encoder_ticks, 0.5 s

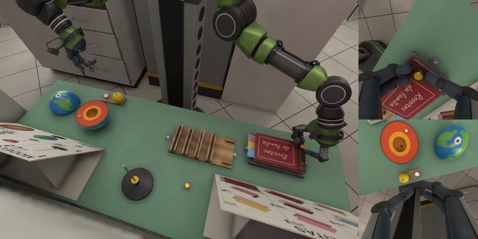R joints -2 -15 124 41 -103 103, 354 -141 193, 0 0 -100, 0 -100 0, 17, tips 0 -18 145, 12 16 146, -12 16 146. L joints 74 9 74 25 -51 139, 247 679 49, 0 -3 -100, 72 69 -2, 25, tips 0 22 129, 12 -21 131, -12 -21 130. Torso joints 835. Base. Camera 684 419 653, -49 -26 -83, -45 89 -1
2028,1872,3454,2517,879,3222,17,0,-18,145,12,16,146,-12,16,146,2894,2149,2892,2333,1463,3634,25,0,22,129,12,-21,131,-12,-21,130,835,0,0,2048

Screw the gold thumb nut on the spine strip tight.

2029,1872,3454,2517,879,3222,17,0,-18,145,12,17,146,-12,17,147,2860,2128,2913,2151,1549,3937,13,0,15,129,12,-13,130,-12,-13,130,835,0,0,2048
